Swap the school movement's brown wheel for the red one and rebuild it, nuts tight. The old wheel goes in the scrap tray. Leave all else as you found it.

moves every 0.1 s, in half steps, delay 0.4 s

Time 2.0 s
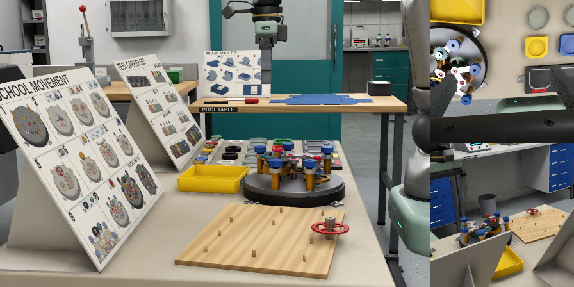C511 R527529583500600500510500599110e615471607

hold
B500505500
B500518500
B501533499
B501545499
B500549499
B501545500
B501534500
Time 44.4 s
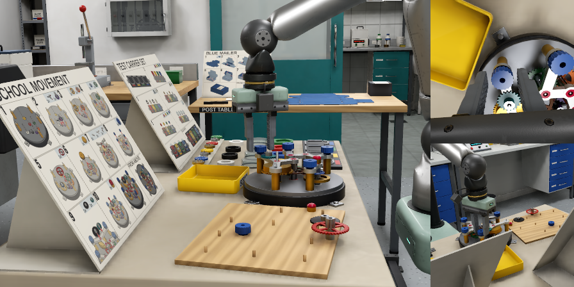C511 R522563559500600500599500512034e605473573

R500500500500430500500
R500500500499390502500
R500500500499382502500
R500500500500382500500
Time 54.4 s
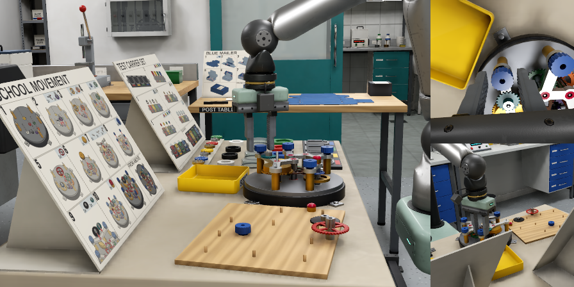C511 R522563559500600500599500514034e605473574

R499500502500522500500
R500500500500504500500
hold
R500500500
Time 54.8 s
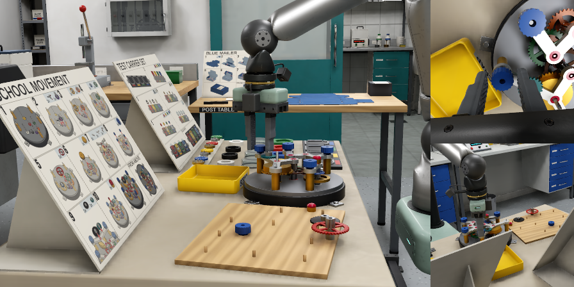C511 R522563559500600500575500434034e606473571

R500500500500490500466
R500500500500450500500
R500500500500408500500
R500500500500388500500
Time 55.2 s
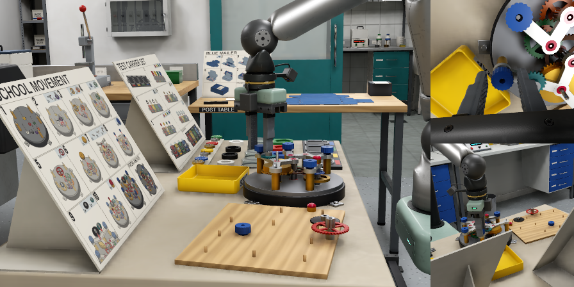C511 R522563559500600500568500426034e606473571

R500500500500384500500
R499500502500384500500
R499500502500384500500
R499500502500384500500
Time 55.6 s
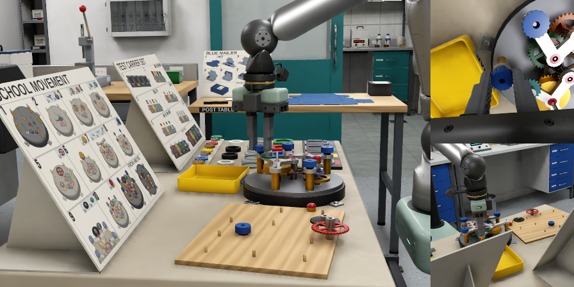C511 R522563559500600500590500456024e606473572

R499500502500384500500
R497500501500384500500
R497500501500384500500
R497502501500384500500
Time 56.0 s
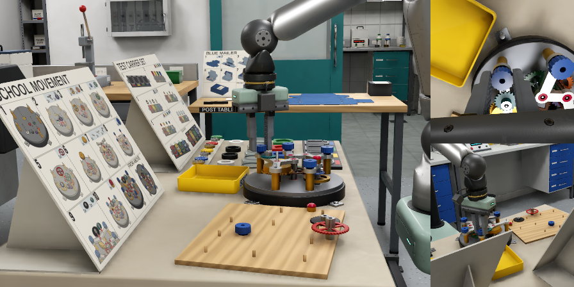C511 R522563559500600500591500542024e605473574

R497502501500384500500
R498502499500384500500
R498502499500384500500
R498502499500384500500
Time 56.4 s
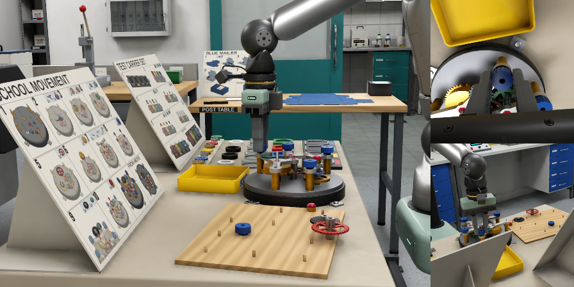C511 R522563559500600500525500597024e605473575

R498502499498384499500
R498502499498384499500
R498502499500384500500
R498502499500386500500
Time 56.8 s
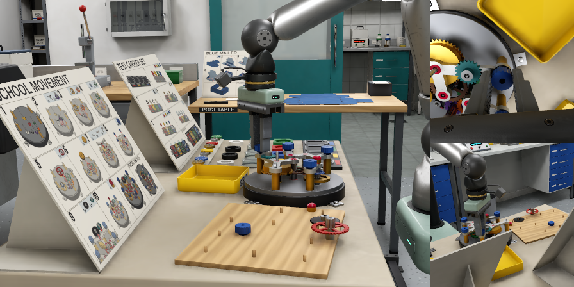C511 R522563559500600500440500580024e605473577

R500502500500384500500
R500502500500384500500
R501502498498384499500
R500502500498384499500
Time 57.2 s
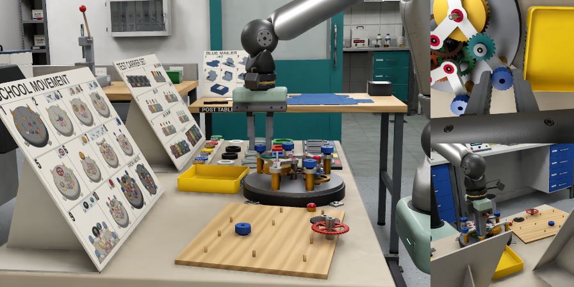C511 R522563559500600500400500504024e604473578

R500500500500392500500e501500498
R500496500500434500500
R501492498500478500500
R500494500
